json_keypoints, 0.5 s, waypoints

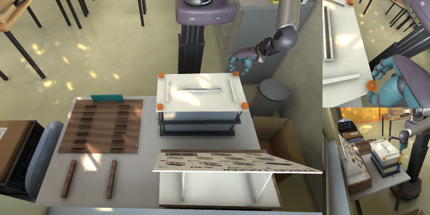R 348 179 281, 0 0 -100, -66 -75 0, 36, tips 15 21 124, 24 72 126, 6 72 125, -10 40 65, -22 39 59. Base. Camera 999 -123 917, -57 -6 -82, -3 100 -6
{"arm": {"points": [347.9, 178.4, 401.1, 366.3, 199.4, 281.1, 329.3, 157.9, 281.1], "thumb": [14.5, 21.2, 124.0], "index": [23.7, 72.1, 125.5], "middle": [6.2, 71.6, 125.1], "ring": [-9.7, 40.3, 65.5], "little": [-21.6, 38.9, 59.0]}, "base": [0.0, 0.0, 0.000]}

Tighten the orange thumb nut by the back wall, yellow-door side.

{"arm": {"points": [401.6, 178.8, 413.2, 396.0, 206.6, 293.3, 407.1, 151.8, 293.2], "thumb": [14.6, 21.2, 124.0], "index": [23.4, 72.4, 125.5], "middle": [5.3, 71.3, 124.9], "ring": [-9.8, 40.0, 66.1], "little": [-21.5, 39.0, 58.4]}, "base": [0.0, -0.1, 0.000]}
